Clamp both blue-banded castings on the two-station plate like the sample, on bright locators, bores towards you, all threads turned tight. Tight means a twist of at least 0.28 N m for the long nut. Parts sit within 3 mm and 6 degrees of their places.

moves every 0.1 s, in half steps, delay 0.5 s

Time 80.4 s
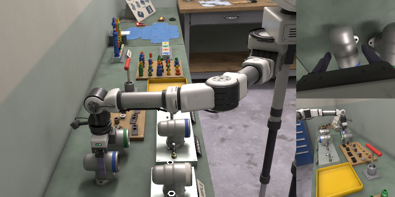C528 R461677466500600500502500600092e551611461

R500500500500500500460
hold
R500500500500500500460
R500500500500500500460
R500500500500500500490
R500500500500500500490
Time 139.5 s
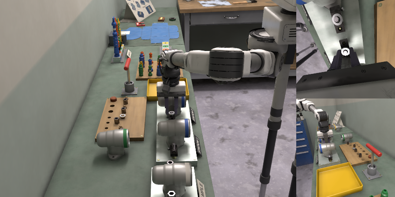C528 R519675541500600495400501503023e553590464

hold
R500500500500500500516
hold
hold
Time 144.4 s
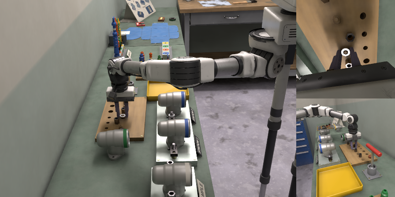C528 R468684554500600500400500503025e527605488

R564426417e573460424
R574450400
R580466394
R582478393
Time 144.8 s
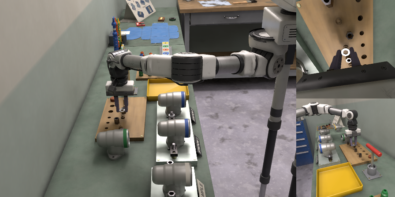C528 R469671552500600500400500503025e531596485

R582484393
R581492390
R581500388
R581510388
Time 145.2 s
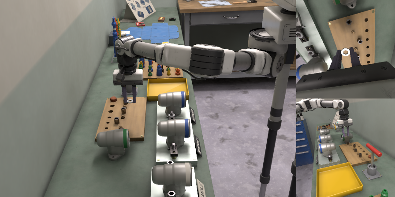C528 R482657534499600500400499503025e549589468

R580520392498500500500e621520459
R573542404
R559564420
R536568450
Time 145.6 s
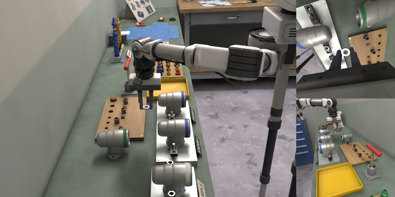C528 R499654512500600500400500503025e573587454

R517558478
R505534494
R500514498
hold
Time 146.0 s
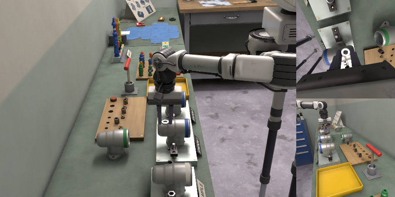C528 R515660491499600500400499503025e596593447

hold
R500506502
R500510502
R500514500
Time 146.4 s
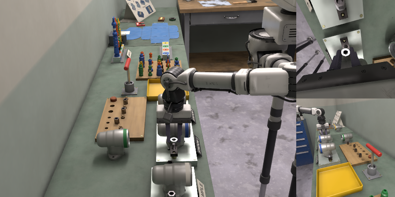C528 R518670486500600500400500503025e598596446

R498514500
R498516500
R500516500
R502516500
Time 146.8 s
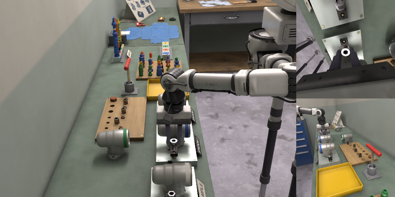C528 R518671486500600500400500503025e598597446

R500514500
R500512500
R500510500
hold
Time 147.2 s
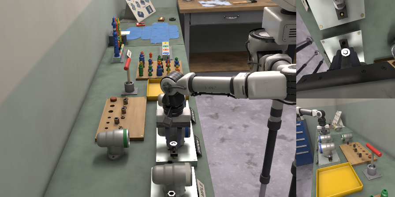C528 R518675486500600500400500503025e597598445

hold
hold
R500500500500500500513
hold
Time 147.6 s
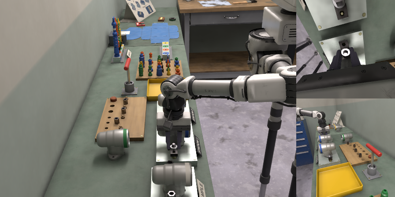C528 R518677486500600500400500503025e597600445

hold
hold
hold
hold
R500490500
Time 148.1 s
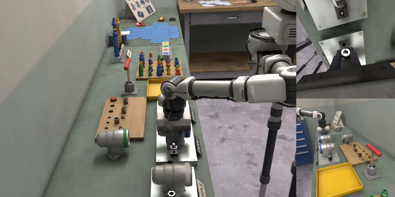C528 R518677486500600500400500503032e597600445

R500470500
R493440505500502500500
R480414514500506500500
R458410532500512500494
R432426551500520500500e419476519
R412450567500528500500
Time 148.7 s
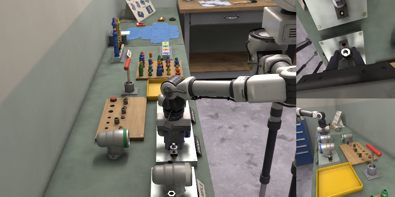C528 R518676486500600500400500503038e597598445

R403474574500530500500
R399490575500530500500
R397500575500532500500
R399510575500532500500
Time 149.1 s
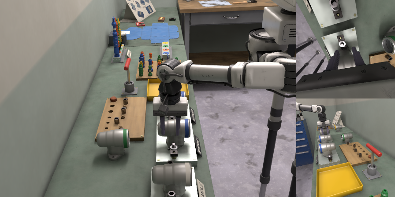C528 R512659490499600500400499509038e589591448

R401524573500530502500
R414548563502524502500
R437578545502518502500
R461588524500512502500
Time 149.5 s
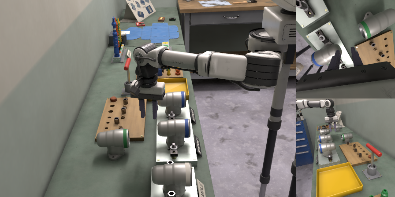C528 R492654505501600500405501530032e564591457

R483576510
R496548502
R500522498
hold
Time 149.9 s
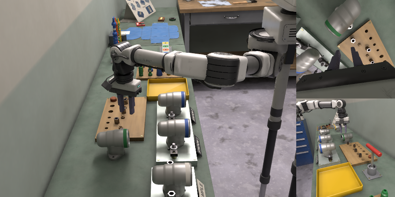C528 R473661520501600500413501548032e545598468

hold
R500518498500498500500e500518496
R500536498500496500500e498528496
R500548500e498524498
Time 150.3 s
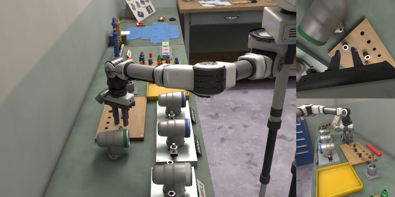C528 R470674522500600500414500552032e542603469

R498542500e496518502
R500526500
R500510500
hold
